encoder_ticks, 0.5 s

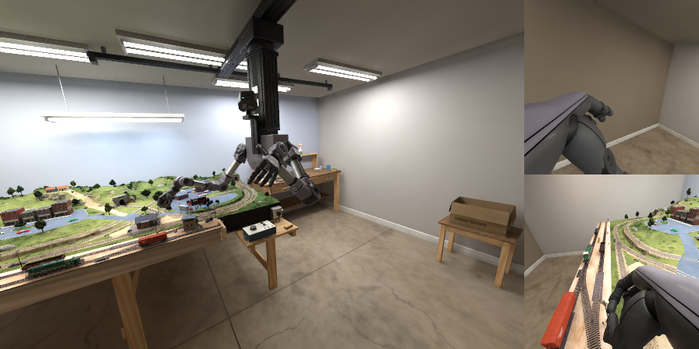R joints 24 24 88 30 -65 50, 646 -384 157, 31 55 -77, 81 -58 -9, 0, tips 15 40 108, 21 51 109, 5 44 71, -11 41 62, -27 38 57. L joints 23 40 125 11 -82 81, 568 432 428, 73 -22 -65, -51 -81 -30, 96, tips 15 12 123, 26 -105 124, 5 -106 125, -16 -106 122, -40 -102 103. Torso joints 784. Base. Camera 988 891 566, -70 -68 -19, -69 72 -6
2321,2320,3054,2393,1310,2612,0,15,40,108,21,51,109,5,44,71,-11,41,62,-27,38,57,2314,2502,3474,2171,1117,2967,96,15,12,123,26,-105,124,5,-106,125,-16,-106,122,-40,-102,103,784,0,0,2048

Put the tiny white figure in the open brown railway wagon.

2327,2317,3024,2426,1312,2546,0,15,37,108,21,55,110,5,44,73,-11,40,64,-27,38,58,2314,2501,3474,2171,1116,2967,96,15,12,123,26,-105,124,5,-106,125,-16,-106,122,-40,-102,103,784,0,0,2048
